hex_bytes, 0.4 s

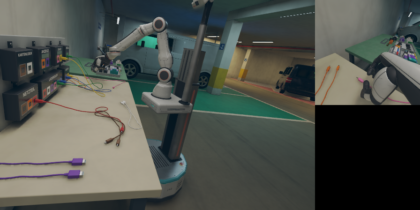R -527 289 1468, -44 88 -17, -48 -8 87, 10, tips 25 44 155, 25 89 156, 9 62 105, -14 57 94, -30 55 85. Base. Camera 1210, 6 31 95, 98 -18 0

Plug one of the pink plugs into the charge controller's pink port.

7FE81C8D77418BFAF0ED8800800800800800800800800800800800800800800800800800800
